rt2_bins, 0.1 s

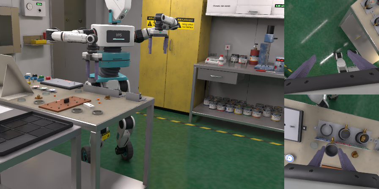R 411 -323 113, 1 0 -100, 83 55 1, 53. L 382 219 272, 0 0 -100, 0 -100 0, 128. Base. Camera 2217 -1032 512, -82 51 -25, 51 86 5

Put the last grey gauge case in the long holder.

0 113 136 124 128 128 124 168 128 128 128 128 128 128 0 128 128 128
